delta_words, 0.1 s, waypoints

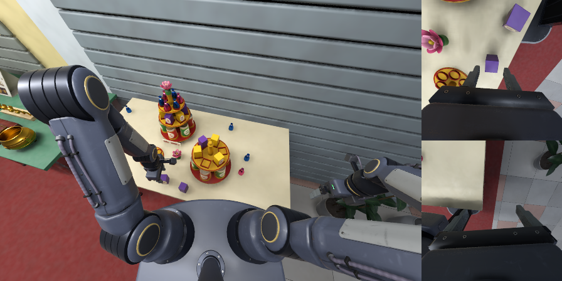R 438 574 134, 0 100 0, 100 0 -7, 110. L -242 704 267, 0 100 0, -3 0 -100, 54. Base. Head 0 56. Camera 794, 0 83 56, 100 0 0

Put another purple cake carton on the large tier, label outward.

R up 1 ccw 1 L down 13 tipaway 0 B500500500 E495499
